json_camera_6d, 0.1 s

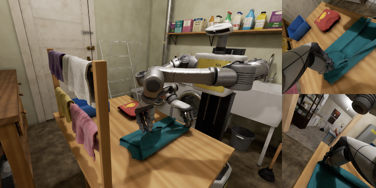R 270 167 758, 22 97 4, 62 -11 -78, 0, tips 17 42 135, 26 55 136, 6 54 135, -11 51 132. L 35 157 610, 15 99 5, 52 -3 -85, 0, tips 17 -41 135, 25 -54 136, 9 -53 137, -11 -52 132. Base. Camera 1252, 4 -94 -34
{"right": {"position": [0.270, 0.167, 0.758], "rotation": [0.753, -0.196, 0.628, 0.619, -0.114, -0.777], "gripper": 0.000, "thumb": [0.017, 0.042, 0.135], "index": [0.026, 0.055, 0.136], "middle": [0.006, 0.054, 0.135], "ring": [-0.011, 0.051, 0.132]}, "left": {"position": [0.035, 0.157, 0.610], "rotation": [0.843, -0.150, 0.517, 0.518, -0.035, -0.854], "gripper": 0.000, "thumb": [0.017, -0.041, 0.135], "index": [0.025, -0.054, 0.136], "middle": [0.009, -0.053, 0.137], "ring": [-0.011, -0.052, 0.132]}, "base": [0.000, 0.000, 0.000]}

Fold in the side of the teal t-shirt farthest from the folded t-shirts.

{"right": {"position": [0.267, 0.170, 0.762], "rotation": [0.753, -0.202, 0.626, 0.602, -0.174, -0.780], "gripper": 0.000, "thumb": [0.022, 0.079, 0.116], "index": [0.019, 0.031, 0.124], "middle": [0.005, 0.043, 0.129], "ring": [-0.011, 0.052, 0.131]}, "left": {"position": [0.021, 0.161, 0.629], "rotation": [0.865, -0.138, 0.482, 0.475, -0.079, -0.876], "gripper": 0.000, "thumb": [0.022, -0.080, 0.115], "index": [0.020, -0.033, 0.125], "middle": [0.005, -0.040, 0.129], "ring": [-0.011, -0.052, 0.132]}, "base": [0.000, 0.000, 0.000]}
